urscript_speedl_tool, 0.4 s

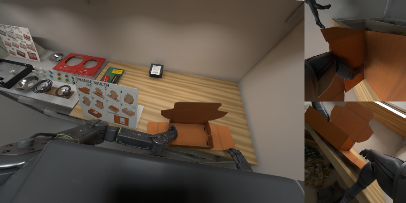R 441 673 20, -12 85 52, -18 -53 83, 81, tips 13 -31 89, 18 110 90, 3 113 89, -10 111 88, -26 105 69. L 123 678 202, 7 62 78, -96 -17 21, 0, tips 15 -33 103, 17 -43 105, 3 -39 103, -10 -35 100, -23 -40 92. Base. Head 8 58. Camera 1566, 0 85 53, 100 0 0

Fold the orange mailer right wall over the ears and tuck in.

speedl(in_tool([-0.001, 0.000, -0.001, 0.01, 0.01, -0.01]), a=5) # right
rq_move(1) # right
set_thumb([0.000, 0.000, 0.000]) # right
set_index([0.000, 0.000, 0.000]) # right
set_middle([0.000, -0.003, 0.003]) # right
set_ring([0.000, 0.000, 0.000]) # right
set_little([0.000, 0.000, 0.000]) # right
speedl(in_tool([-0.011, -0.034, 0.005, -0.17, 0.03, -0.14]), a=5) # left
rq_move(253) # left
set_thumb([0.000, 0.000, 0.000]) # left
set_index([0.000, 0.000, 0.000]) # left
set_middle([0.000, 0.000, 0.000]) # left
set_ring([0.000, 0.000, 0.000]) # left
set_little([0.000, 0.000, 0.000]) # left
set_base([0.000, 0.000, 0.000])
set_head([0.00, 0.00])
